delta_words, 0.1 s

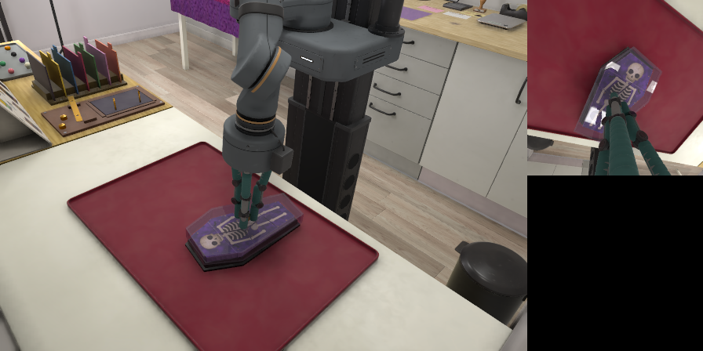R -14 524 576, -6 100 1, -93 -6 -36, 18. Camera 585, 2 60 80, 100 -4 0

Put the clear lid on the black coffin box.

R down 6 near 1 tipaway 0 close 10
